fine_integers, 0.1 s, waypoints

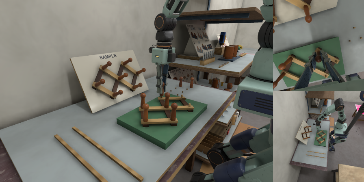R 400 115 822, 0 -1 -100, 1 -100 1, 18. Base. Camera 25 705 1073, 63 -69 -36, -74 -67 0
40044,11514,82173,31340,142,-2,1835,0,0,0

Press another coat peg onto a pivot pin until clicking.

40052,11523,81634,31422,327,12,0,-25,7,3
